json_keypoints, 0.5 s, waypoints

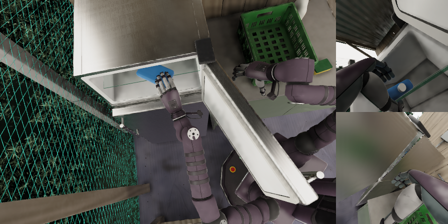R 443 -156 1282, 0 0 -100, 100 0 0, 114, tips 15 -24 137, 21 109 141, 4 109 141, -13 110 136, -28 111 118. L 741 25 1294, 81 -48 -33, -28 18 -94, 64, tips 15 -3 140, 21 -81 140, 4 -82 141, -13 -82 136, -28 -83 121. Camera 391 266 2145, 29 -14 -95, -78 -60 -15
{"right": {"points": [442.9, -155.7, 1401.6, 375.6, -155.7, 1281.7, 509.8, -155.6, 1281.5], "thumb": [15.1, -24.4, 137.4], "index": [21.1, 109.2, 140.6], "middle": [3.9, 109.5, 140.5], "ring": [-12.5, 110.0, 135.9], "little": [-28.1, 111.1, 118.1]}, "left": {"points": [643.3, 82.2, 1333.2, 729.3, 32.3, 1254.2, 752.4, 17.1, 1333.1], "thumb": [14.9, -2.8, 139.6], "index": [20.9, -80.8, 140.5], "middle": [3.8, -81.9, 140.5], "ring": [-12.7, -82.3, 136.2], "little": [-27.5, -83.0, 120.9]}}

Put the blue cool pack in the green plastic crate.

{"right": {"points": [443.0, -155.2, 1401.6, 375.7, -155.4, 1281.7, 509.9, -155.3, 1281.4]}, "left": {"points": [652.2, 71.4, 1300.4, 753.9, 22.0, 1245.7, 763.8, 16.9, 1319.1], "thumb": [14.9, -5.5, 139.6], "index": [20.9, -77.6, 140.5], "middle": [3.8, -78.6, 140.5], "ring": [-12.6, -79.3, 136.2], "little": [-27.5, -81.9, 120.8]}}
